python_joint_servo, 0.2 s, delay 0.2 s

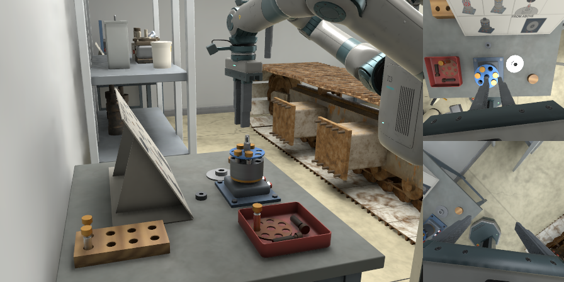R joints 145 69 -110 106 -62 114 -100, 441 -459 333, 0 0 -100, -64 -77 0, 128. L joints 124 13 -111 95 122 -77 91, 562 -1 202, 0 0 -100, 33 -94 0, 26. Torso joints 641. Base. Camera 703 1032 470, -5 -95 -30, -100 6 -1
right.servo_j([2.523, 1.197, -1.920, 1.847, -1.088, 1.992, -1.748])
right.gripper.move(0.128)
left.servo_j([2.157, 0.235, -1.933, 1.665, 2.130, -1.341, 1.593])
left.gripper.move(0.026)
torso.move(0.641)
base.move(0.000, 0.000, 0.000)

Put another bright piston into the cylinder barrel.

right.servo_j([2.522, 1.196, -1.921, 1.845, -1.088, 1.991, -1.749])
left.servo_j([2.105, 0.449, -1.854, 1.865, 2.018, -1.406, 0.999])
